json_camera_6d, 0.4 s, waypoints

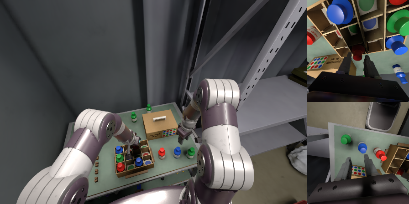R 175 220 758, 0 72 69, -81 40 -42, 38. L -117 260 823, 8 44 89, -98 -15 16, 38. Base. Camera 882, 0 -73 -69
{"right": {"position": [0.175, 0.220, 0.758], "rotation": [0.582, 0.559, -0.591, -0.813, 0.403, -0.420], "gripper": 0.038}, "left": {"position": [-0.117, 0.260, 0.823], "rotation": [-0.202, 0.885, -0.419, -0.976, -0.148, 0.158], "gripper": 0.038}, "base": [0.000, 0.000, 0.000]}

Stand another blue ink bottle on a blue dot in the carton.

{"right": {"position": [0.175, 0.220, 0.757], "rotation": [0.581, 0.560, -0.591, -0.814, 0.403, -0.418], "gripper": 0.038}, "left": {"position": [-0.233, 0.174, 0.876], "rotation": [0.040, 0.898, -0.437, -0.999, 0.028, -0.034], "gripper": 0.048}, "base": [0.000, 0.000, 0.000]}
